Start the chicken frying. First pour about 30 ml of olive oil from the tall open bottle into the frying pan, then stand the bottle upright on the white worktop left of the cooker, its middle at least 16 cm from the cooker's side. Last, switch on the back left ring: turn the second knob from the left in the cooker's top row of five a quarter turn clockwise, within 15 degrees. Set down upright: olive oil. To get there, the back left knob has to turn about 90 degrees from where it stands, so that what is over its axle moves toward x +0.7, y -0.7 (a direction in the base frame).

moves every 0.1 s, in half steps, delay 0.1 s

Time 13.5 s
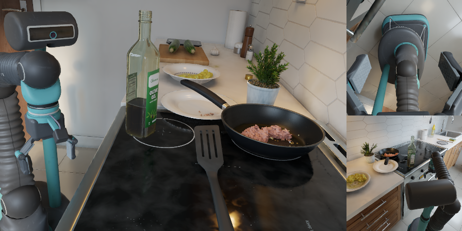C524 R435601404500600500426500432096e374575471

hold
R503494504499496497500
R506484511494492493500
R512470521491486487500
R515458529489480481500
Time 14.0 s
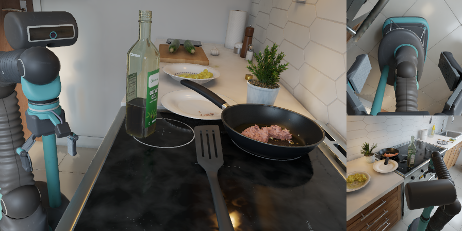C524 R436598406504600497429501429096e372575472

R518450533486476478500
R519450535487474476500
R521450536487474476500
R521448536487474476500
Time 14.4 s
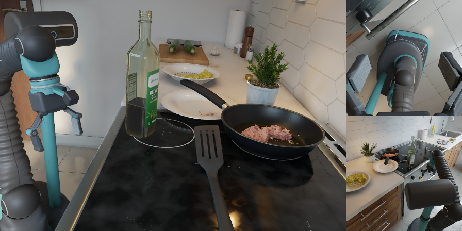C524 R440588413521597490443504418096e366576476

R521448536487474476500
R519448535485474475500
R517452534487474476500
R518454533488476479500
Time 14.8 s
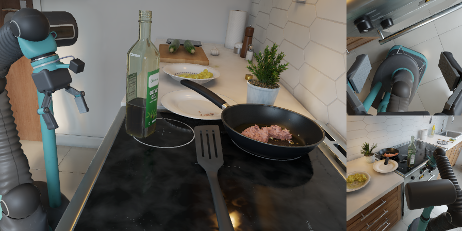C524 R444577421540591486461502408096e360578480

R515462525491482482500
R509474518493488488500
R506486511497492492500
hold
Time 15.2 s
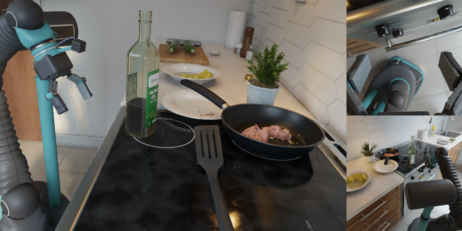C524 R447569426552585486474500404096e357579481

hold
R503498499498502499500
R514488498496504494500
R528476498495506487500
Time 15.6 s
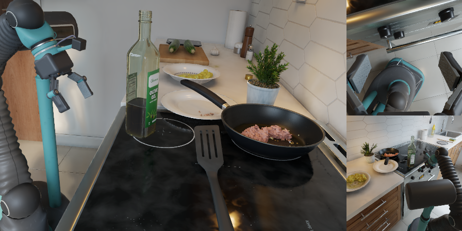C524 R449568426553583484472499404096e356579480

R546462497492510479500
R559450497488514470500
R567446498487516467500
R566444500487516467500
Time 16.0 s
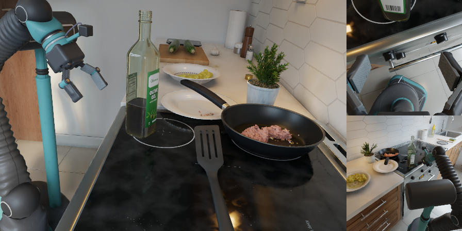C524 R458560426564572474465498406096e355579477

R563446498487516467500
R556450498488514470500
R543462498491510476500
R529474500494506484500
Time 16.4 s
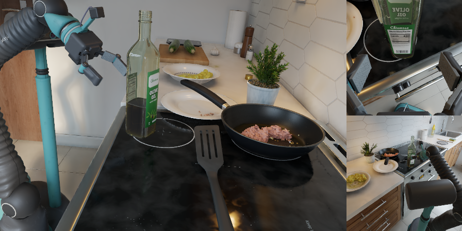C524 R471549425574555461454499411096e356578469

R513488500
hold
R500500500499500497500
hold
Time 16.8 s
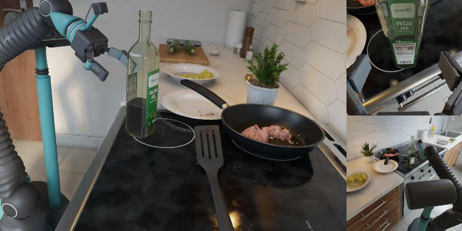C524 R474547425576550459453500412096e356577467

hold
R512500493498500495500
R527498484494500489500
R542500476490500484500
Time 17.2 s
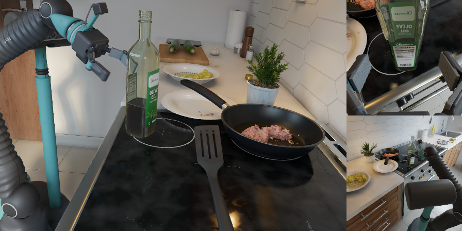C524 R477547424578546458453500412096e356577468

R551498471488500479500
R550498473488500479500
R541498477489500481500
R530498483493500486500
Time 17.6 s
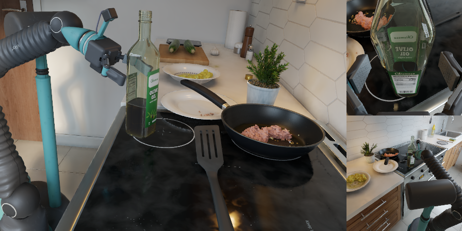C524 R486546419583533455453499412096e358577468

R521498488496500489500
R510498493
hold
hold
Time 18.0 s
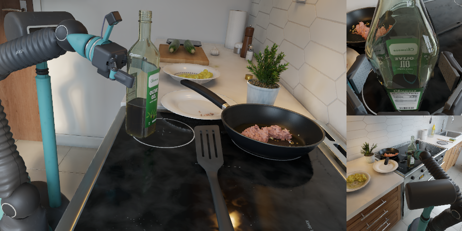C524 R490546417585526454453500412096e359577468

R500500500498500499460
R500500500498500499460
R500500500500500500460
R500500500500500500460
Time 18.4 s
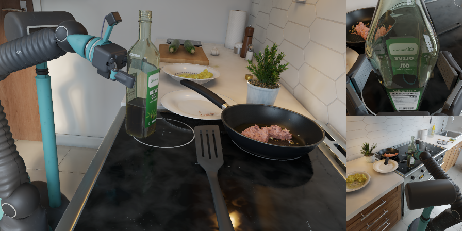C524 R490546417585526454453500412088e359577468

R500500500500500500460
R500500500500500500460
R500500500500500500490
R500500500500500500490
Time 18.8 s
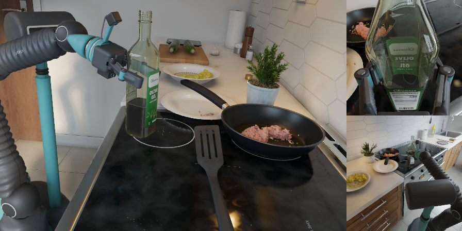C524 R490546417585526454453500412061e359577468

R500500500500500500490
hold
hold
hold
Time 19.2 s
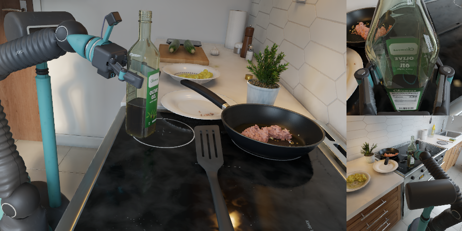C524 R490546417585526454453500412060e359577468

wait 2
R506478496497500501500
R518456491493502506500
R535440481482502509500
R552436474474502512500
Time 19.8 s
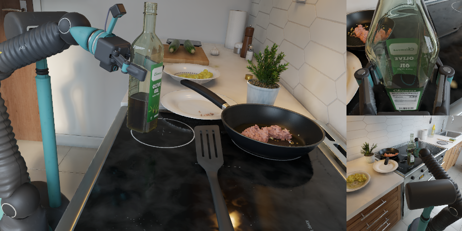C524 R493540415584527452452495412060e363576467

R562454467469502514500
R565476464468502516500
R568490463467502518500
R567492465467502518500
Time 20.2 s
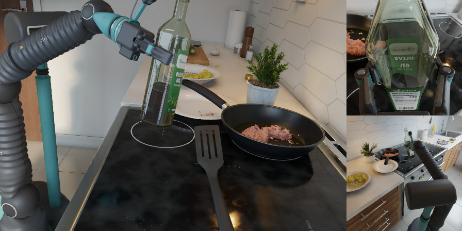C524 R506533408580526445453469417060e382574461

R566494467466502517500
R563496465466502517500
R560500466467502518500
R557504467467502520500
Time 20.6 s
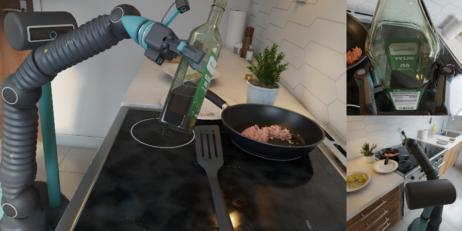C524 R521532401576522438458443429060e398575457

R556510471467502520500
R552514474467502518500
R549516475467500518500
R545520475467500520500
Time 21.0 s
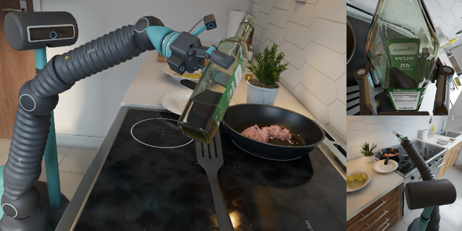C524 R533535394572517433467423446060e411578454

R541526477467502520500
R538528480467502520500
R537530482468502520500
R533532482471502520500
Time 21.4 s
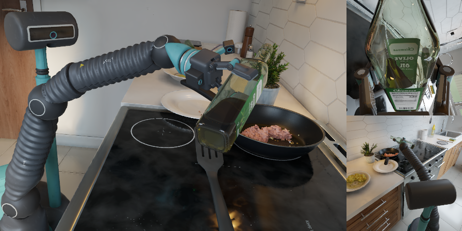C524 R542541389569510429480408467060e418580452

R529530485474500517500
R523524489476500513500
R518520491481500511500
R515516492484500510500
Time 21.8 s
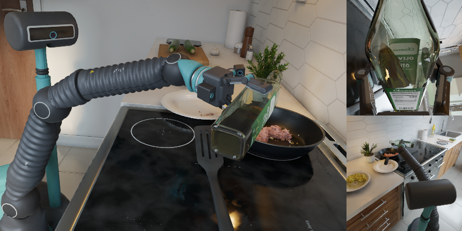C524 R548547386568504427490402485060e422581451

R510510493488500507500
R506506496491500505500
hold
hold
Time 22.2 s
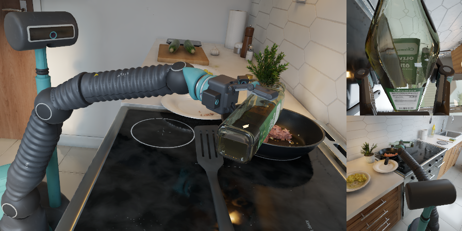C524 R550550385568502427495400493060e423582450

hold
hold
hold
R498496499
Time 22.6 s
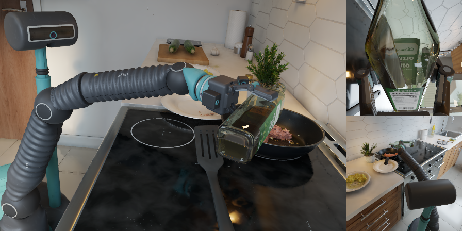C524 R550550385568502427495400492060e423582450

hold
hold
hold
hold
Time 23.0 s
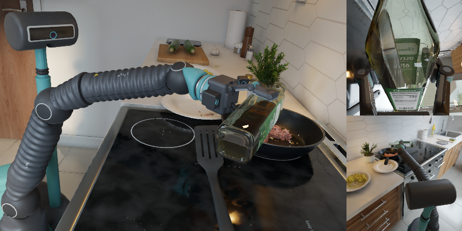C524 R550549385568502427495400492060e423582450

hold
hold
hold
hold
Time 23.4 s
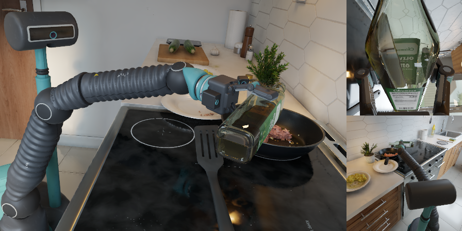C524 R550550385568502427495400492060e423582450

hold
hold
hold
hold
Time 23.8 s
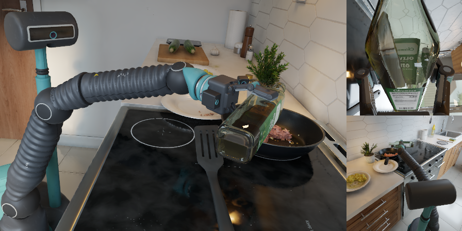C524 R550550385568502427495400492060e423582450

hold
hold
R499496502494502504500
R499496502490502507500
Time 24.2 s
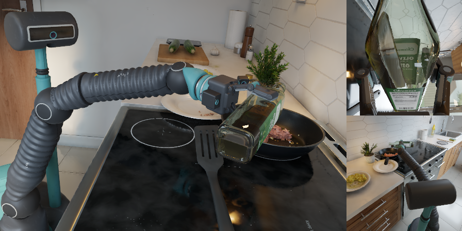C524 R550549385568502427495400493060e423582450

R500498500490500507500
R498498499490498507500
R498498499490500507500
R498496499490500507500
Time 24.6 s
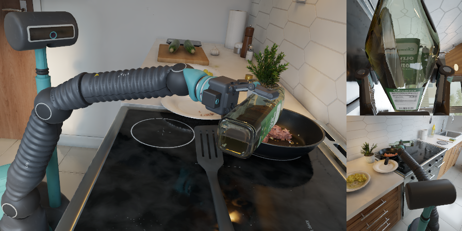C524 R550549385568500427500400500060e423582450

R500498500490500507500
R497496501491500505500
R499498502494500504500
hold
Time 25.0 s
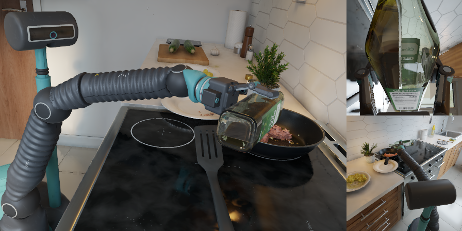C524 R550549385568498426504400506060e422582451

hold
hold
hold
hold
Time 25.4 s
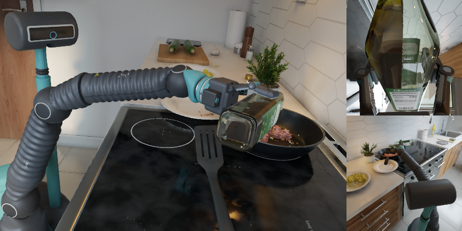C524 R550549385568498426504400506060e422582451

hold
hold
hold
hold
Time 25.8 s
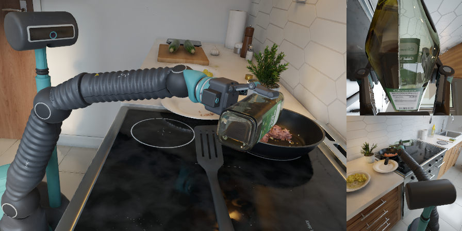C524 R550549385568498426504400506060e422582451

hold
hold
R498498499504500497500
R498498499507500494500
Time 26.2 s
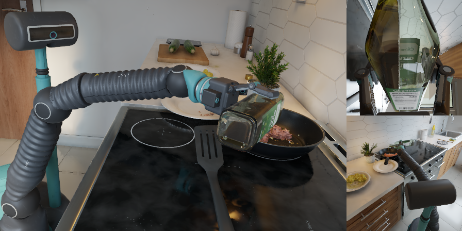C524 R550549385568498426504400506060e422582451

R500498500507500494500
R500498500507500494500
R498496499509500495500
R497496501509500495500
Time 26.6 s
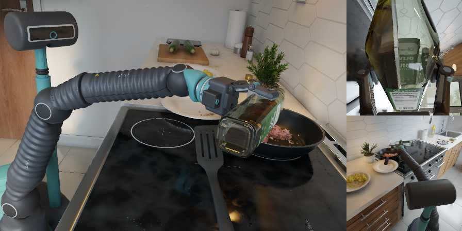C524 R550550385568500426499400499060e423582450

R497498501507500494500
R500498500507500494500
hold
hold
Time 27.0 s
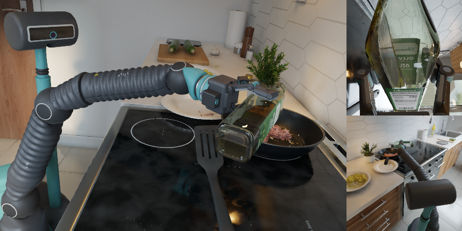C524 R550549385568502427495400493060e423582450

hold
hold
hold
hold
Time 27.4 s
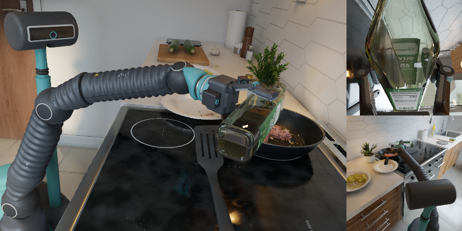C524 R550549385568502427495400493060e423582450

hold
hold
hold
hold
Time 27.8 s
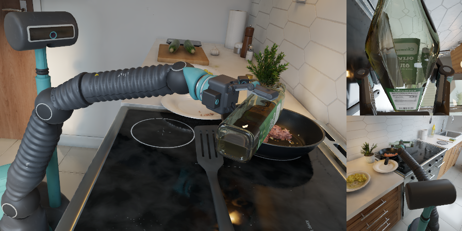C524 R550549385568502427495400493060e423582450

hold
hold
hold
hold
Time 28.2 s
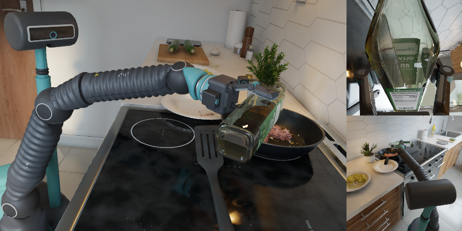C524 R550549385568502427495400493060e423582450

hold
hold
hold
hold
